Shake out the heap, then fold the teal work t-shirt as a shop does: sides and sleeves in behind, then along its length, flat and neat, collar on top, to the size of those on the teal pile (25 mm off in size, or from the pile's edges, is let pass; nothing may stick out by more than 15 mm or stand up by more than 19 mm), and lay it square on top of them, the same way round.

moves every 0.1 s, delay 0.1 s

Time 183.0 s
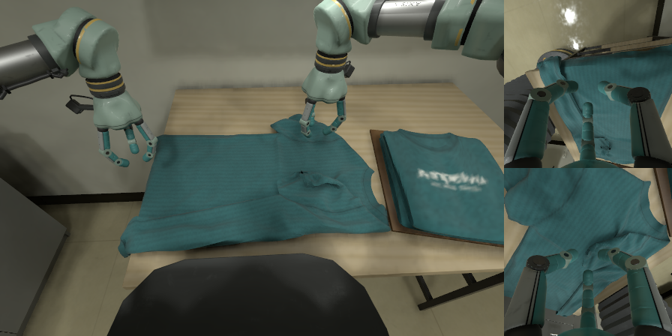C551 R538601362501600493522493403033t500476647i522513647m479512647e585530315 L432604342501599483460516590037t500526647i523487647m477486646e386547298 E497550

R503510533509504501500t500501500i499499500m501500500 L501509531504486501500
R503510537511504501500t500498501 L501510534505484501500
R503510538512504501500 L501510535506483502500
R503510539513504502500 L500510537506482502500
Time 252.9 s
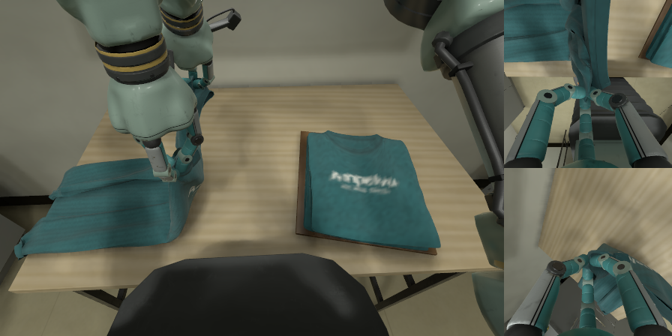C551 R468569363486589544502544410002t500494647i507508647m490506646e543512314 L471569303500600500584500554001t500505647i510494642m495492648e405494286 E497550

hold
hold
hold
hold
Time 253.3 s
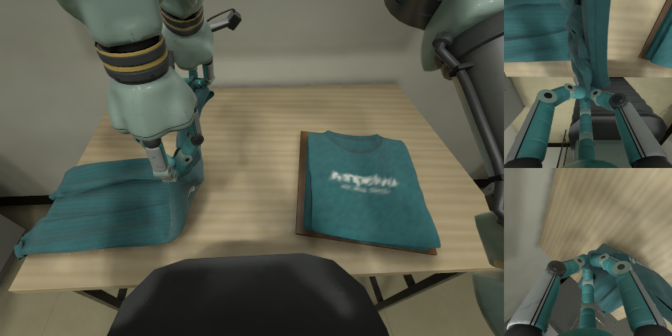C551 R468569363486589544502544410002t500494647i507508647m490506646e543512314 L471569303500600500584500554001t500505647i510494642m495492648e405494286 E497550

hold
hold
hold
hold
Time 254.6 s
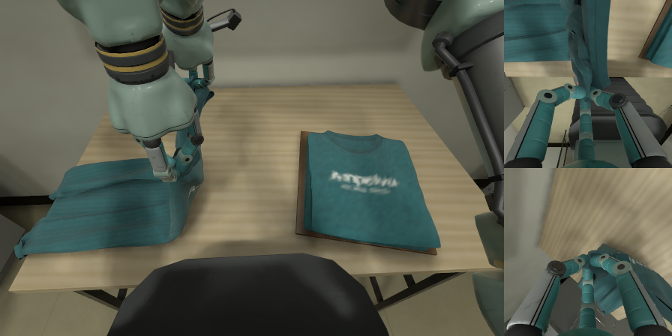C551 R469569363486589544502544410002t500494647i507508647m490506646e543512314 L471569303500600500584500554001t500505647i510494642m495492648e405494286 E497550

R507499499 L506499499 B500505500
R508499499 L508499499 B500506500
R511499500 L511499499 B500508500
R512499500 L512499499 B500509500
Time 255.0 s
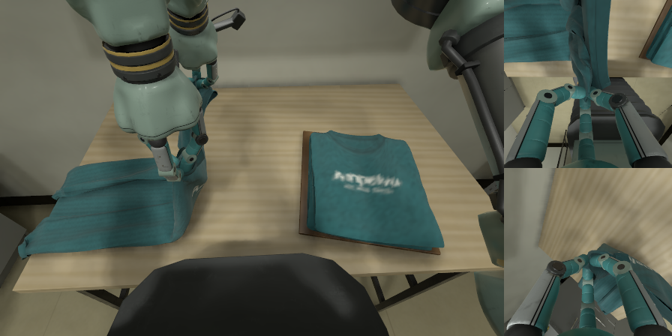C551 R471569363486589544502544410002t500494647i507508647m490506646e545511314 L473569304500600500584500554001t500505647i510494642m495492648e407494287 E497550

R513499500 L514499499 B500510500
R514499500 L515499499 B500511500
R516499500 L517499499 B500512500
R518498500 L517499499 B500513500
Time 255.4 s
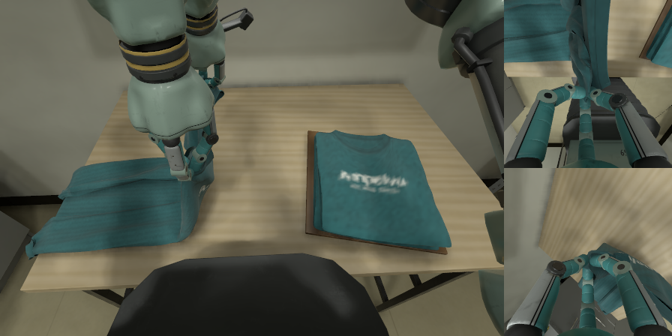C551 R475569363486589544502544410002t500494647i507508647m490506646e549511314 L477569304500600500584500554001t500505647i510494642m495492648e411493289 E497550

R519498500 L519499499 B500514500
R520499500 L520499499 B500514500
R521499500 L521499499 B500515500
R522499500 L522499500 B500516500
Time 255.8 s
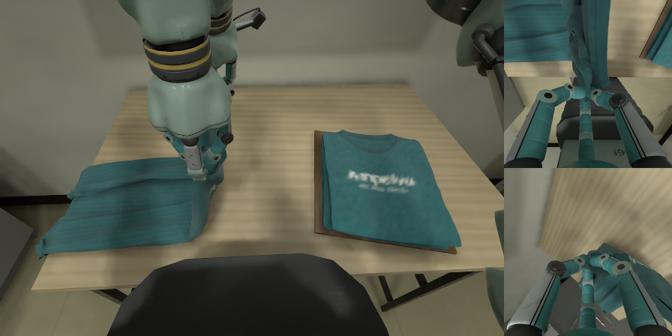C551 R480569364486589544502544410002t500494647i507508647m490506646e554511314 L483569304500600500584500554001t500505647i510494642m495492648e416493291 E497550

R523499501 L523499500 B500517500
R523499500 L523499500 B500517500
R524499501 L524500499 B500518500
R524499500 L525500499 B500518500
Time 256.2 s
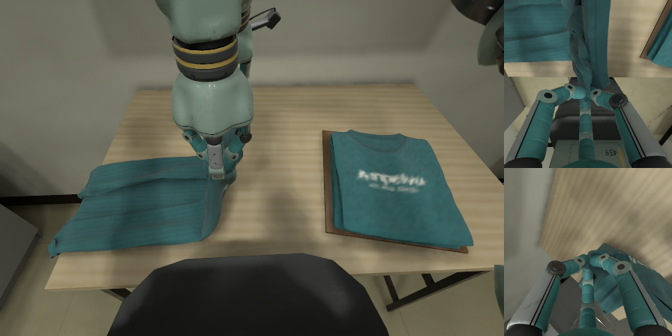C551 R487569364486589544502544410002t500494647i507508647m490506646e561511314 L490569304500600500584500554001t500505647i510494641m495492648e423493293 E497550

R525499500 L525500499 B500518500
R525499500 L525499500 B500518500
R526499500 L526499500e525499505 B500519500
R525499501 L525499500 B500519500
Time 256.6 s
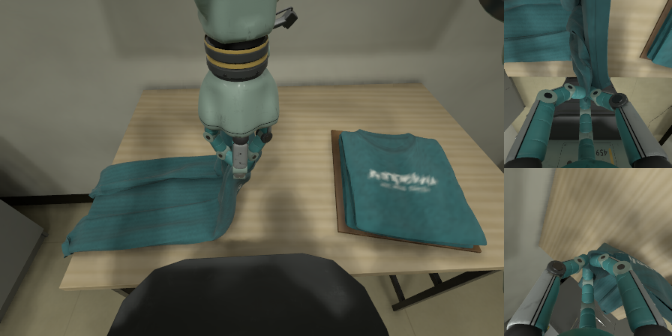C551 R494569364486589544502544410002t500494647i507508647m490506646e568511313 L497569305500600500584500554001t500505647i510494641m495492648e430493295 E497550

R524499501 L525499499 B500518500
R524499501 L524499499 B500518500
R524499500 L525499499 B500518500
R524499500 L524499499 B500518500
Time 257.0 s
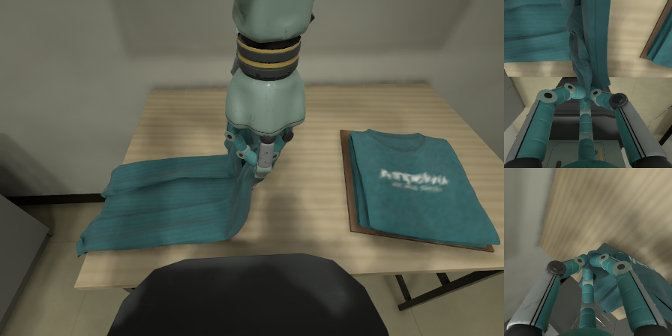C551 R501569365486589544502544410002t500494647i507508647m490506646e574511311 L504569305500600500584500554001t500505647i510494641m495492648e437492296 E497550

R523499500500500500500 L523499499 B500517500
R522499500 L522499499 B500516500
R521499500 L522499499 B500515500
R520499500 L521499499 B500515500
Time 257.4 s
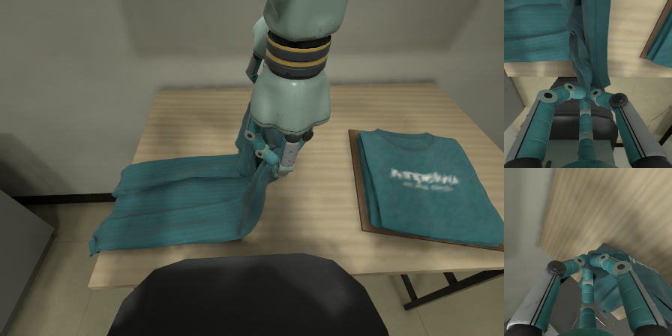C551 R508569365486589543502544410002t500494647i507508647m490506646e580512310 L511569305500600500584500554001t500505647i510494641m495492648e444493297 E497550

R519499500 L520499500 B500514500
R518499500 L518500499 B500513500
R516498500 L516500499 B500512500
R516499500 L516500499 B500512500
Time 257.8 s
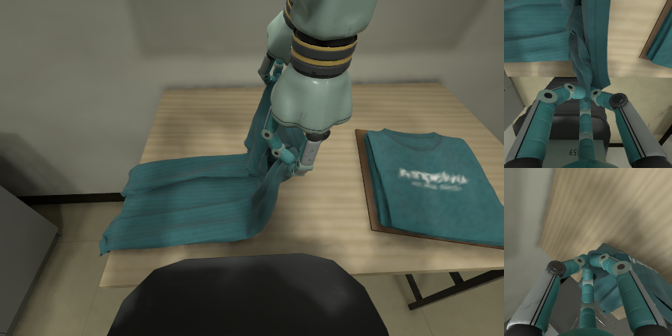C551 R514569365486589543502544410002t500494647i507508647m490506646e585513308 L517569305500600500584500554001t500505647i510494641m495492648e449493297 E497550

R514499500 L514499499 B500511500
R512499500 L513499499 B500509500
R510499500 L511499499 B500508500
R510499500 L510499499 B500507500
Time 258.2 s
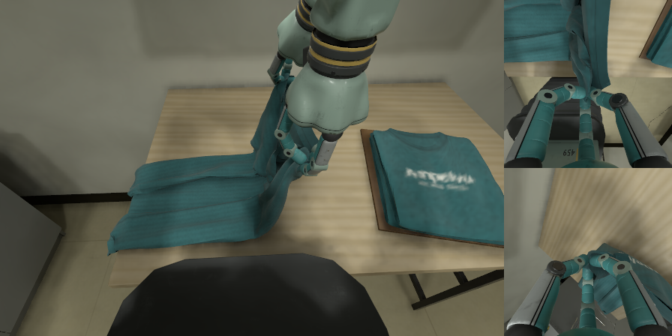C551 R518569365486589543501544410002t500494647i507508647m490506646e588513307 L521569306500600500584500554001t500505647i510494641m495492648e453494297 E497550

R508499500 L508499498 B500506500
R506499499 L506499498 B500504500
L504499498 B500503500
R503499499 L503499498
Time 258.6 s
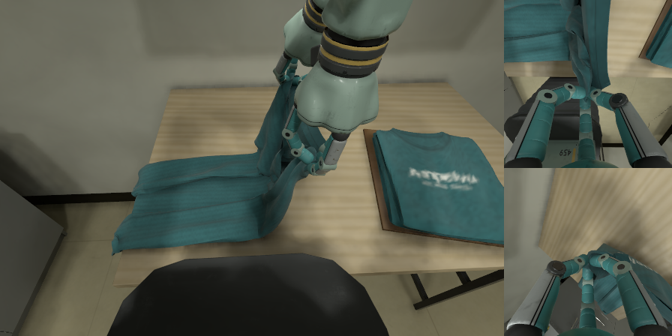C551 R520569365486589543501544410002t500494647i507508647m490506646e590514306 L523569306500600500584500554001t500505647i510494641m495492648e455494297 E497550

hold
hold
hold
hold
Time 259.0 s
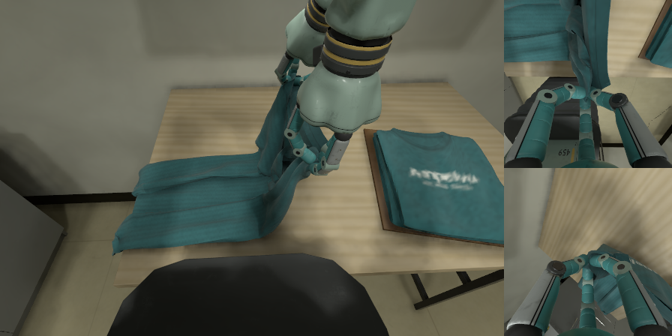C551 R521569366486589543501544410002t500494647i507508647m490506646e590514306 L523569306500600500584500554001t500505647i510494641m495492648e455494297 E497550

hold
L499499499
hold
L499499499 B500503500
B500513500
B500528500
R494498498 B500543500
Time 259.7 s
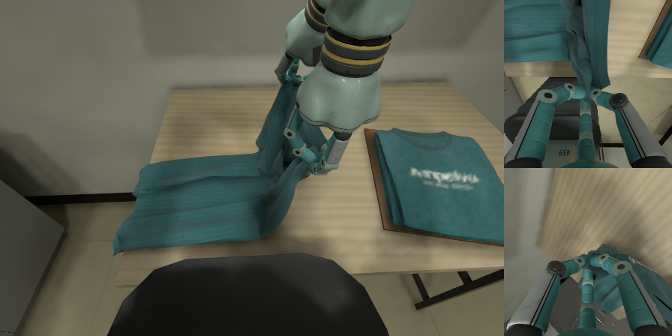C551 R520570366486589543501544410002t500494647i507508647m490506646e586514306 L523570306499600500584501554001t500505647i510494641m495492648e451494297 E497550

B500554501
B500561501
B500562501
B500559500
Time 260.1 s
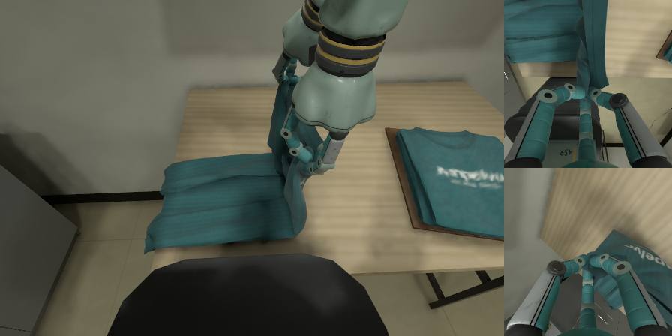C551 R520569365487589543502544410002t500494647i507508647m490506646e587513306 L522569306500600500584500554001t500505647i510494641m495492648e452494297 E497550

B500551500
B500539500
B500524501
hold
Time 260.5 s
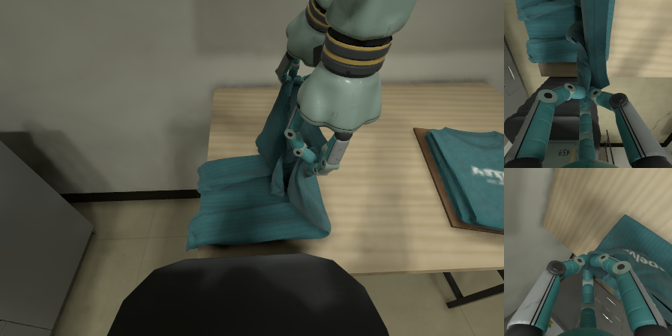C551 R521569365487589543502544410002t500494647i507508647m490506646e592514306 L524569306500600500584500554001t500505647i510494641m495492648e457494297 E497550

hold
hold
hold
hold
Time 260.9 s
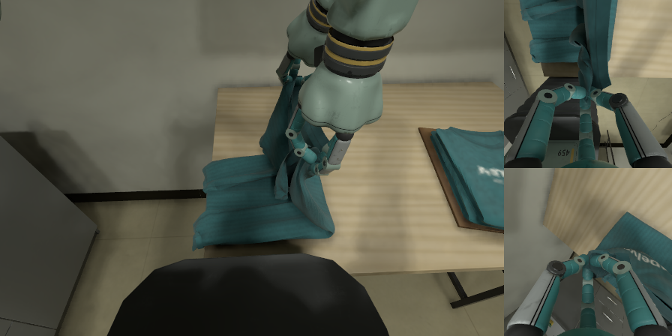C551 R521570365486589543501544410002t500494647i507508647m490506646e590514306 L523570306500600500584501554001t500505647i510494641m495492648e455494297 E497550

hold
hold
hold
hold
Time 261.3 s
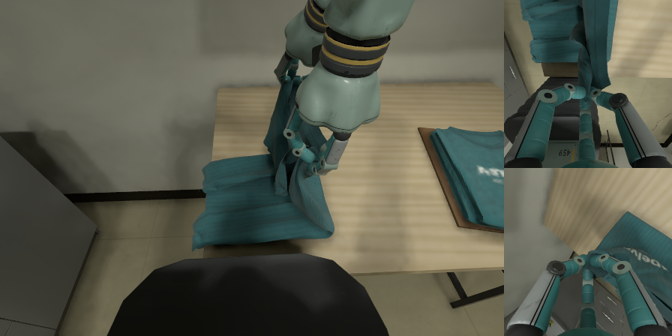C551 R521569365486589543502544410002t500494647i507508647m490506646e591514306 L523569306500600500584500554001t500505647i510494641m495492648e456494297 E497550

hold
hold
hold
hold
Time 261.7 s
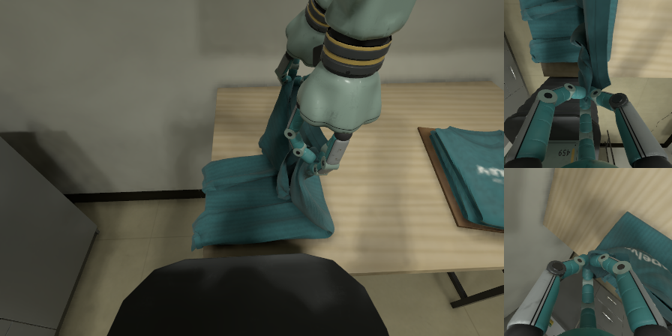C551 R521569365486589543501544410002t500494647i507508647m490506646e590514306 L523569306500600500584500554001t500505647i510494641m495492648e455494297 E497550

hold
hold
hold
hold
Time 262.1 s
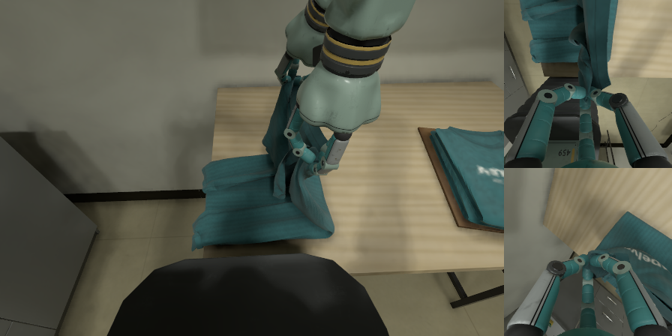C551 R521569365486589543501544410002t500494647i507508647m490506646e590514306 L523569306500600500584500554001t500505647i510494641m495492648e455494297 E497550

hold
hold
hold
hold
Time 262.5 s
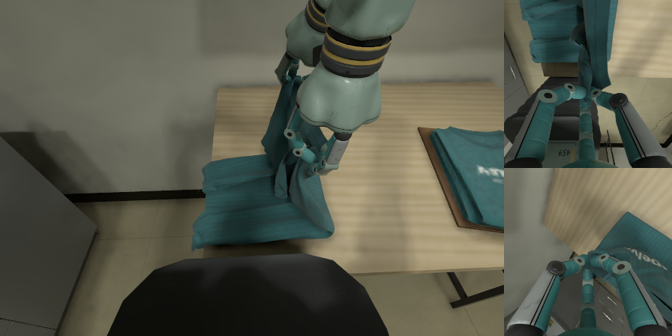C551 R521569365486589543501544410002t500494647i507508647m490506646e590514306 L523569306500600500584500554001t500505647i510494641m495492648e455494297 E497550

hold
hold
hold
hold
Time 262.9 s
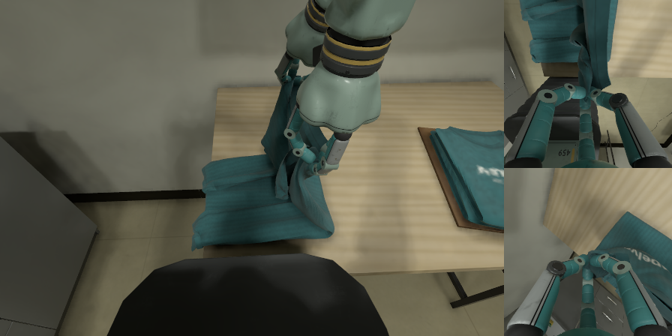C551 R521569365486589543501544410002t500494647i507508647m490506646e590514306 L523569306500600500584500554001t500505647i510494641m495492648e455494297 E497550

hold
hold
hold
hold
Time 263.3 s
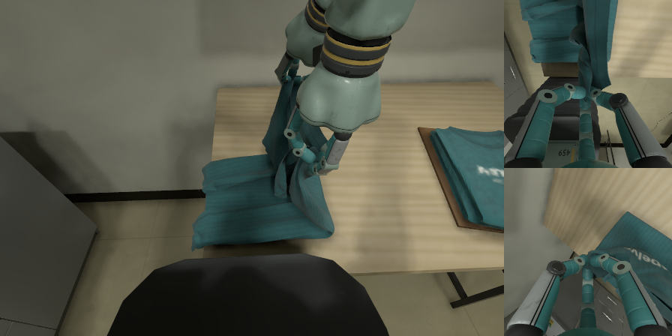C551 R521569365486589543501544410002t500494647i507508647m490506646e590514306 L523569306500600500584500554001t500505647i510494641m495492648e455494297 E497550

hold
hold
hold
hold
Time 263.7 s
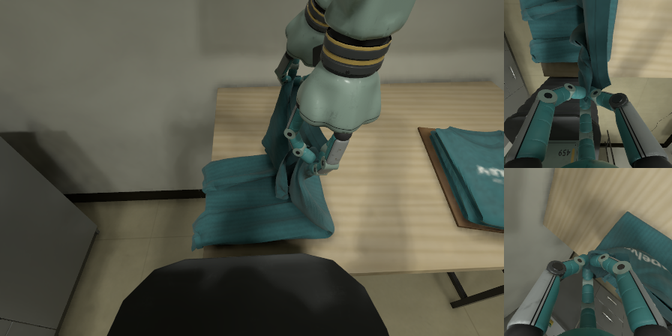C551 R521569365486589543501544410002t500494647i507508647m490506646e590514306 L523569306500600500584500554001t500505647i510494641m495492648e455494297 E497550

hold
hold
R493503498500498498500 L493503498500502500500
R486507498499496496500 L486507497500505499500
R479511498498494494500 L479512497500507499500
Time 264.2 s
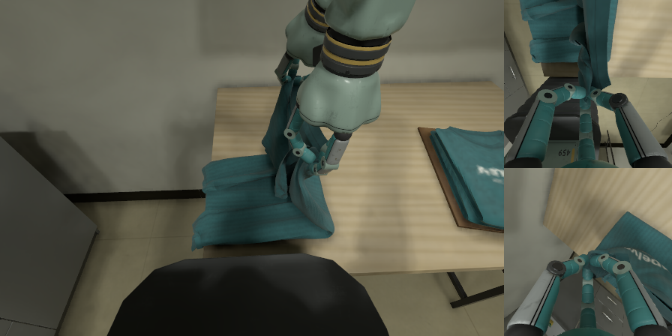C551 R520570365487589543502544410002t500494647i507508647m490506646e589514307 L523570306500600500585500553001t500505647i510494641m495492648e454495298 E497550

R475513498498494494500 L475514497500508498500
R473515498498493493500 L474515496500509498500
R473516498498493493500 L473516496500509498500
R473517498498492492500 L473518496501510498500
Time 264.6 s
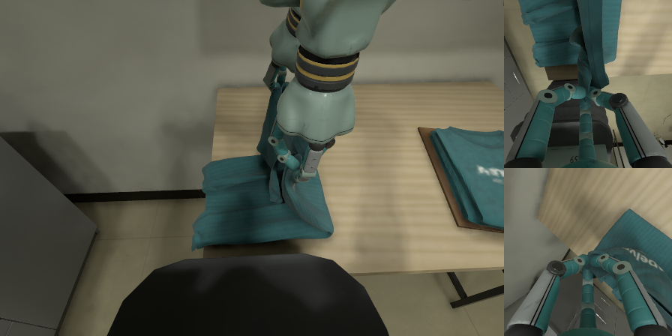C551 R513574365490591540511541410002t500494647i506508647m490505646e581514310 L516574305502600500589499546001t500505647i510494641m495492648e447497300 E497550

R472519497497492492500 L472519496501510498500
R471520497497491492500 L471520496501510498500
R470521497497491491500 L471521495500510498500
R470522498497491492500 L470522495500511498500
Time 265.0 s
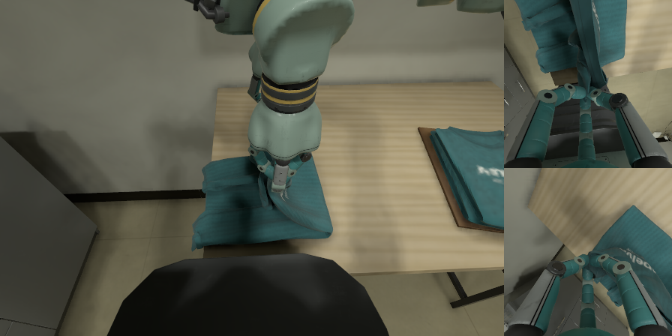C551 R506580364494593537521537410002t500494647i506508647m490505646e573515313 L509580305504600500592497538001t500505647i510494641m495492648e440499301 E497550

R470523498497490492500 L470523495500511498500
R470524498497490492500 L470524496501512498500
R470525497496490493500 L470525496501512499500
R470526497496490493500 L471527496501512499500
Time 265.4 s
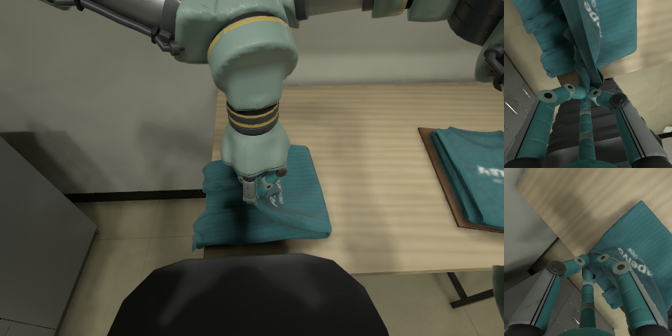C551 R497587364499594533533532411002t500494647i506508647m490505646e562517317 L500587304506600500596494527001t500505647i510494641m495492648e431503303 E497550

R471526497496490494500 L471527495501511499500
R472527497496490493500 L471528496501511499500
R472527498496490494500 L472528496501511499500
R473528498495490493500 L473529496501511499500
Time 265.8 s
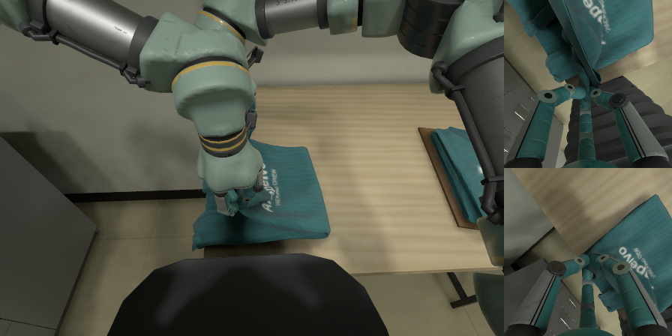C551 R489595363502596529544525414002t500494647i506508647m489505646e550522319 L491595303507600501598493516001t500505647i510494641m495492648e423507305 E497550

R474528498496490494500 L474529496501512499500e478517502
R476528498496489494500 L476529496501511499500
R477528498496489495500 L477528496501511499500
R479528498496489496500 L478528495501511499500
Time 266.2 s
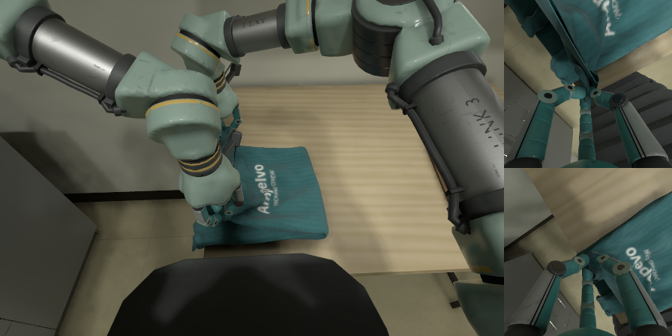C551 R480605362507597523556516419002t500494647i506508647m489505646e536530320 L483605303509600501600491503001t500505647i510494641m495492648e415514305 E497550

R480527498496490497500 L479528496501511500500
R482527498496490498500 L481528496501511500500
R483526498496491498500 L482527497501510500500
R485525499496491498500 L484526497501509500500
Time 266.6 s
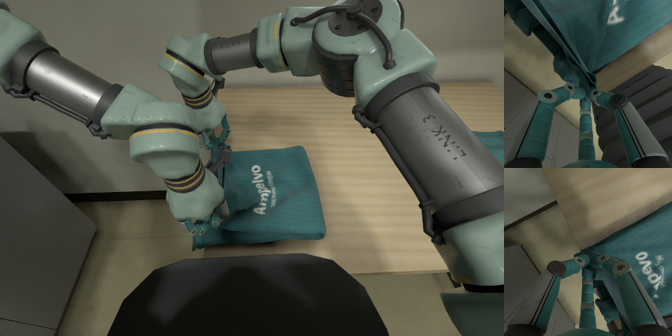C551 R473614362508598519565510424002t500494647i505509647m489505646e528537320 L476614302510600501599490491001t500505647i510493641m495492648e411520306 E497550

R486524499496492498500 L485526497501509500500
R487523499497492498500 L486525497501509500500
R488521499497492498500 L487523497501508500500
R492515499 L491516497500506500500
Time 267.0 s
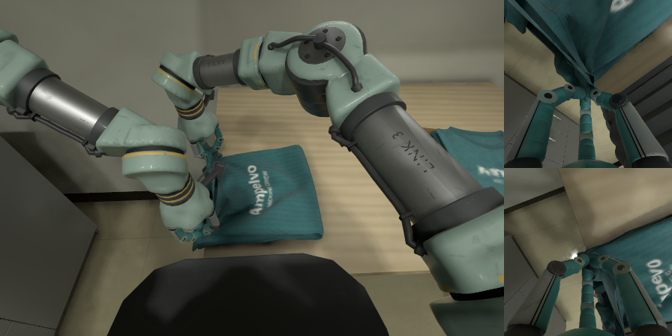C551 R468622361509598516571504430002t500494647i505509647m489505646e521544318 L471622302510599501598490482001t500505647i509493641m495492648e407525307 E497550

hold
L499503498500502500500
hold
hold
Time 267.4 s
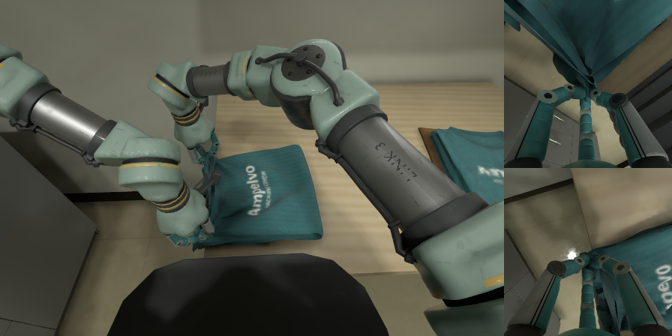C551 R467625361510598514574502432002t500494647i505509647m489505646e519546318 L470625302511599500597489478001t500505647i509493641m495492648e406527307 E497550

hold
hold
L500499498
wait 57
R503499501 L502499498
R504499501 B500501500
R505499501 L504499499 B500503500
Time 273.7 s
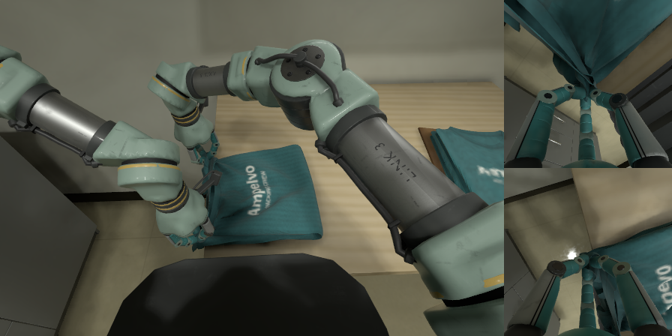C551 R467626361510598514574503433002t500494647i505509647m489505646e519547318 L470625302511599500597489478001t500505647i509493641m495492648e406527307 E497550

R506498500 L505500499 B500504500
R507498500 L506500499e508499504 B500504500
R508498501 L507500499 B500505500
R511498501 L509499499 B500507500
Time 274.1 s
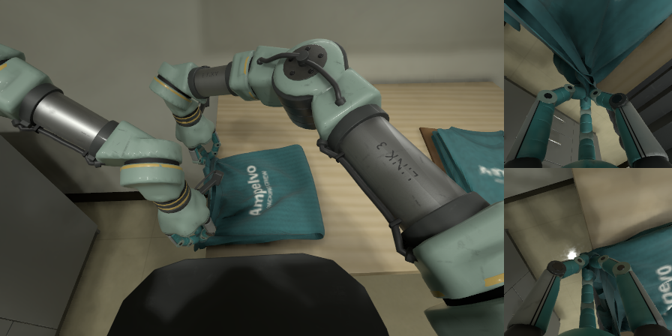C551 R468626361510598514574502433002t500494647i505509647m489505646e521546318 L471626302511599500597489478001t500505647i509493641m495492648e408527308 E497550

R512498501 L510499499 B500508500
R513498501 L511499499 B500508500
R513498501 L513499499 B500509500
R515498502 L515499499 B500510500
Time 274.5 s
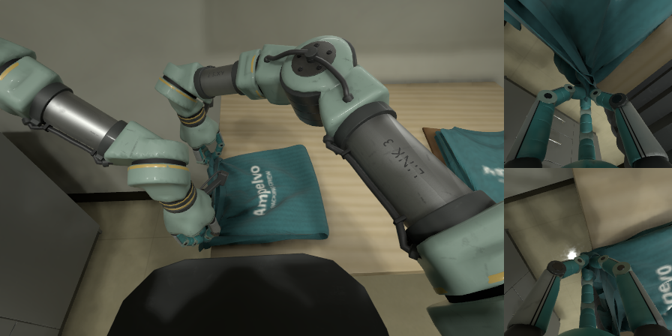C551 R471626361510598514574503433002t500494647i505509647m489505646e523545319 L474626302511599500597489478001t500505647i509493641m495492648e411527309 E497550

R517498502 L516499499 B500511500
R517498501 L516499499 B500512500
R519498501 L517499499 B500513500
R520498501 L518499499 B500514500
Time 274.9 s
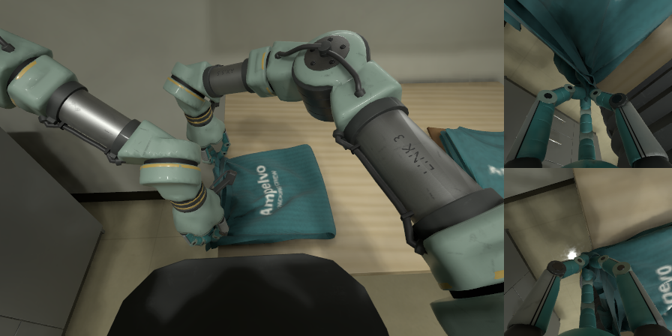C551 R474626362510598514574503433002t500494647i505509647m489505646e527545320 L477626302511599500597489478001t500505647i509493641m495492648e414527310 E497550

R520498502 L519500499 B500514500
R521498502 L520499499 B500515500
R522498502 L521499499 B500516500
R523497502 L522499499 B500516500
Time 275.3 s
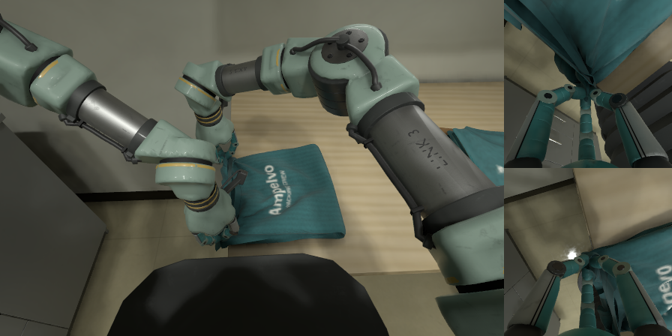C551 R480626362510598514574503433002t500494647i505509647m489505646e533543322 L483626302511599500597490478001t500505647i509493641m495492648e420528313 E497550

R523497501 L523500499 B500516500
R524498501 L524500499 B500517500
R525498501 L524499499 B500518500
R525498502 L524499499e523501505 B500518500
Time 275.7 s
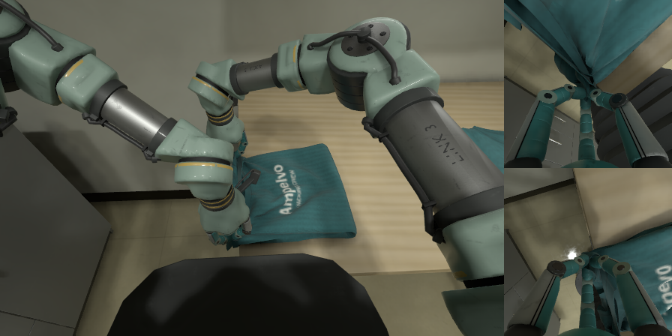C551 R487626362510598514574503433002t500494647i505509647m489505646e539542323 L490626303511599500597490478001t500505647i509493641m495492648e426529315 E497550

R525498502 L524499499e524501504 B500518500
R526498502 L525499499 B500518500
R526498502 L525499500 B500519500
R526498502 L526499499 B500519500
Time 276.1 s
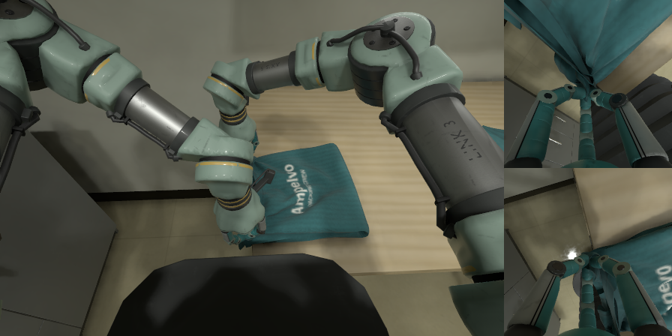C551 R494626362510598514574503433002t500494647i505509647m489505646e546540323 L497626303511599500597490478001t500505647i509493641m495492648e433529316 E497550

R526498502 L525499499 B500519500
R526498501 L525499499 B500518500
R526498501 L526499499 B500519500
R526498501 L526499499 B500519500
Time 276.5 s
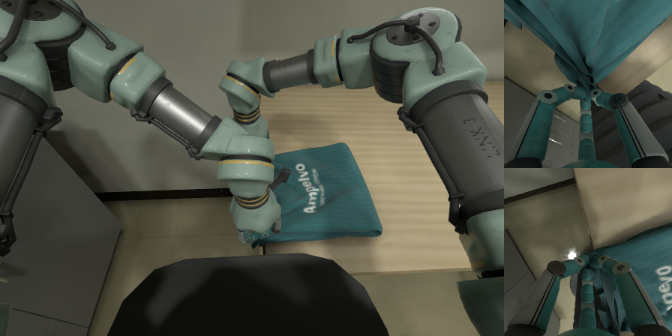C551 R502626363510598514574503433002t500494647i505509647m489505646e553539323 L505625303511599500597490478001t500505647i509493641m495492648e440530316 E497550

R525498502 L526499499 B500518500
R524498501 L524499499 B500518500
R525498502 L524499499 B500518500
R524498501 L524499499 B500518500
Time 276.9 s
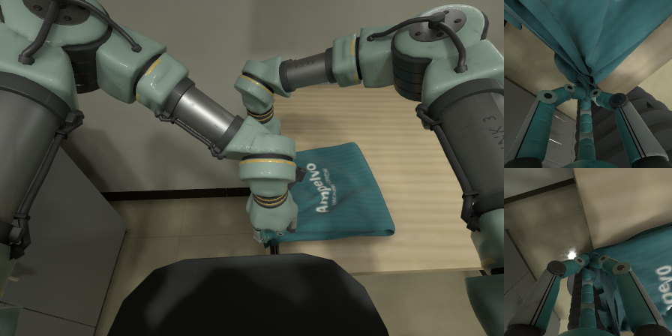C551 R509626363510599514574503433002t500494647i505509647m489505646e560538323 L512625304511599500597490478001t500505647i509493641m495492648e447531317 E497550

R523497502 L523499499 B500517500
R523497501 L523499499 B500516500
R523498501 L522499499 B500516500
R522498501 L521499499 B500515500
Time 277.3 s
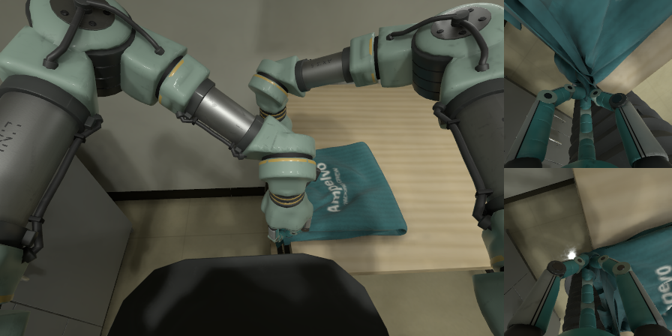C551 R516626363510599514574503433002t500494647i505509647m489505646e566538322 L519625304511599500597490478001t500505647i509493641m495492648e453532316 E497550

R521498501 L520499499 B500515500
R519498501 L519499499 B500514500
R519498501 L519499499 B500514500
R517498501 L518499498 B500513500
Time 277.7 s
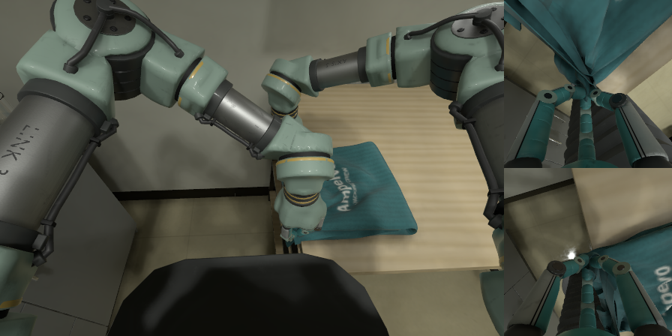C551 R523626364510599514574503433002t500494647i505509647m489505646e571537321 L525625304511599500597490478001t500505647i509493641m495492648e459533316 E497550

R516498501 L517499498 B500512500
R515498501 L515499498 B500511500
R514498501 L514499498 B500510500
R513498501 L513499498 B500509500
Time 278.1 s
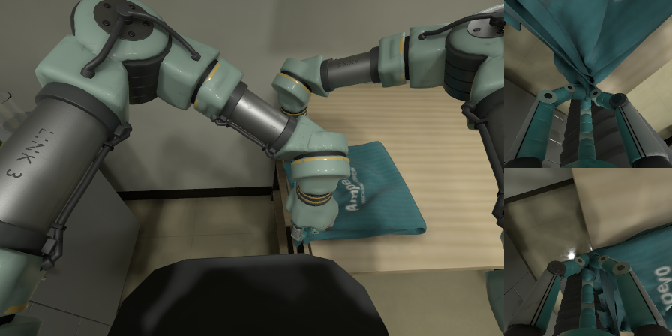C551 R527626364510599514574503433002t500494647i505509647m489505646e575537320 L530625305511599500597490478001t500505647i509493641m495492648e463534315 E497550

R511498500 L512499498 B500508500
R510498500 L511499498 B500507500
R509498500 L509499499 B500506500
R508498501 L507499498 B500505500
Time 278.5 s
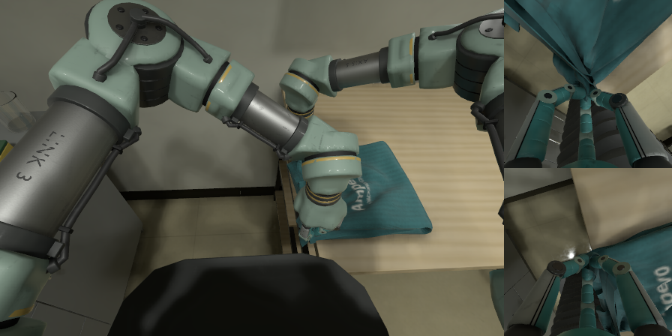C551 R531626364510599514574503432002t500494647i505509647m489505646e578537319 L534626305511599500597490478001t500505647i509493641m495492648e466535315 E497550

R507498501 L506499498 B500505500
R505498500 L505499498
R503498500 B500502500
L502498498
